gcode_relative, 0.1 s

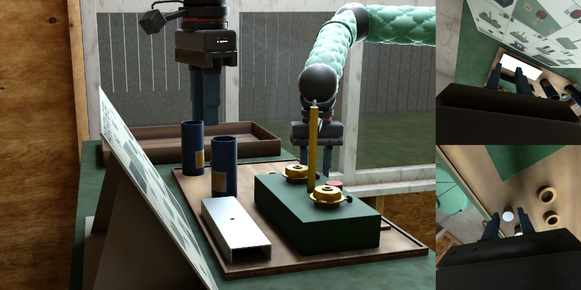R 694 91 39, 0 0 -100, 98 19 0, 38. L 851 512 252, 0 0 -100, 61 -79 0, 29. Camera 690 1215 388, 19 -95 -24, -98 -20 -1

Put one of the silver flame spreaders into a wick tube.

T1 G91 G1 X0.0 Y0.0 Z0.0 A0.0 B0.0 C0.0 S17.1
